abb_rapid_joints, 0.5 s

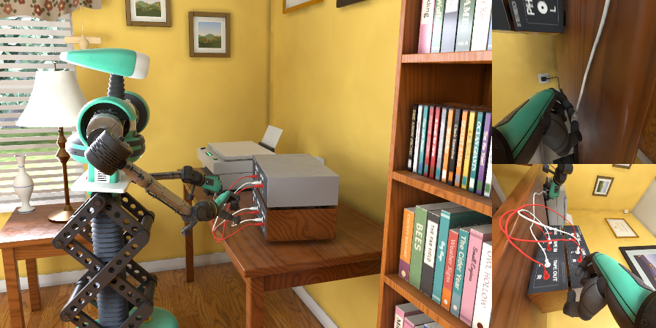R joints 77 83 -116 108 -130 -37 145, 475 -256 891, 87 21 -45, 1 89 45, 18, tips 17 24 106, 17 70 108, 7 43 74, -10 40 66, -21 39 59. L joints -16 13 -3 117 -36 -52 -5, 420 356 779, 17 74 -65, -98 20 -3, 1, tips 17 -34 106, 19 -57 108, 7 -43 67, -10 -40 59, -21 -40 53. Torso joints 275. Base. Camera 315 -1656 1380, 12 97 -22, 99 -12 0
T_ROB_R: MoveAbsJ [77.1,82.8,-115.8,108.4,-129.9,-36.6,144.6], vmax, fine, tool0;
T_ROB_R: g_MoveTo 18.0;
T_ROB_R: Set_thumb [16.8,23.6,106.4];
T_ROB_R: Set_index [16.8,70.2,107.8];
T_ROB_R: Set_middle [6.6,43.1,74.3];
T_ROB_R: Set_ring [-9.7,40.2,65.6];
T_ROB_R: Set_little [-21.4,39.2,59.2];
T_ROB_L: MoveAbsJ [-16.2,12.8,-3.0,116.8,-35.6,-52.2,-5.0], vmax, fine, tool0;
T_ROB_L: g_MoveTo 0.8;
T_ROB_L: Set_thumb [17.4,-34.3,106.1];
T_ROB_L: Set_index [18.9,-56.8,107.9];
T_ROB_L: Set_middle [6.5,-43.4,66.7];
T_ROB_L: Set_ring [-9.6,-40.1,59.0];
T_ROB_L: Set_little [-21.1,-39.8,53.5];
Set_torso [275.0];
Set_base [0.0,0.0,0.0];

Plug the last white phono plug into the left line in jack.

T_ROB_R: MoveAbsJ [77.1,82.8,-115.8,108.3,-129.9,-36.6,144.6], vmax, fine, tool0;
T_ROB_R: g_MoveTo 17.9;
T_ROB_R: Set_thumb [16.5,23.7,106.5];
T_ROB_R: Set_index [16.4,70.2,107.7];
T_ROB_R: Set_middle [6.6,43.1,74.4];
T_ROB_R: Set_ring [-9.7,40.2,65.5];
T_ROB_R: Set_little [-21.0,39.3,58.8];
T_ROB_L: MoveAbsJ [-19.4,16.5,-8.7,126.2,-30.6,-44.8,-8.0], vmax, fine, tool0;
T_ROB_L: g_MoveTo 0.0;
T_ROB_L: Set_thumb [17.4,-37.4,104.9];
T_ROB_L: Set_index [18.6,-53.0,105.8];
T_ROB_L: Set_middle [6.6,-44.4,63.7];
T_ROB_L: Set_ring [-10.5,-42.9,56.3];
T_ROB_L: Set_little [-21.1,-40.6,52.2];
Set_base [0.2,0.0,0.0];
